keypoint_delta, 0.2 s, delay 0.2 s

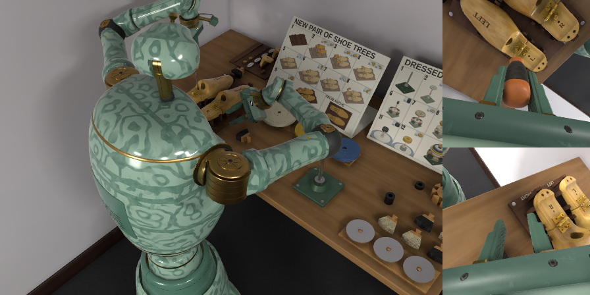R -24 1021 1169, -77 62 14, -27 -51 81, 33. L -152 900 1384, 1 100 0, -34 0 -94, 29. Base. Camera 1982, -4 71 71, 100 6 0

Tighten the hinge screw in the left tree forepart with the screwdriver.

R500500500 L500494500513500506487500492 B500500500
